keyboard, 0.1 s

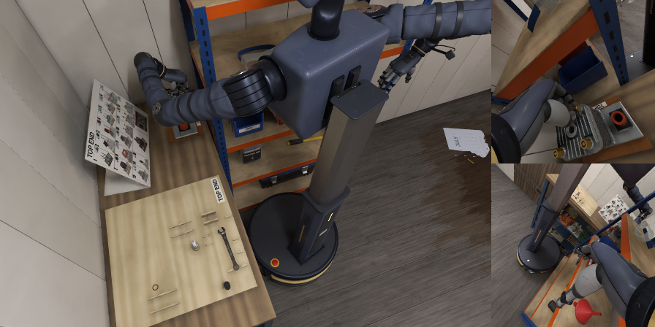R 576 893 954, 0 100 0, -88 0 -47, 96, tips 15 -12 123, 21 106 124, 4 106 125, -13 107 122, -28 104 102. L -311 950 998, 0 100 0, -92 0 -39, 0, tips 18 -37 124, 16 -58 126, 7 -45 63, -10 -43 56, -23 -42 51. Base. Camera 1135, -3 83 55, 100 4 0

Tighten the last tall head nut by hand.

L> e3
